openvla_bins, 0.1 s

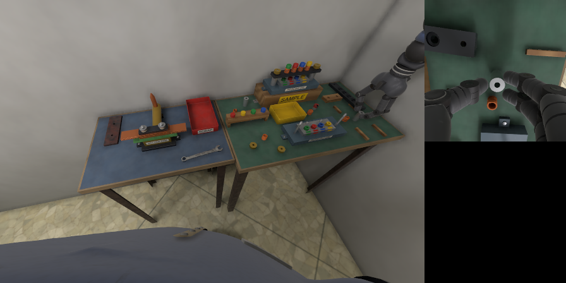R 678 -139 722, 1 60 80, 22 78 -58, 22, tips 0 -22 177, 15 21 178, -15 23 178. Base. Camera 555, -1 -60 -80

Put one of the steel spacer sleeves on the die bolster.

128 129 129 128 128 128 18 128 129 128 128 127 128 128 127 128 128 128 128
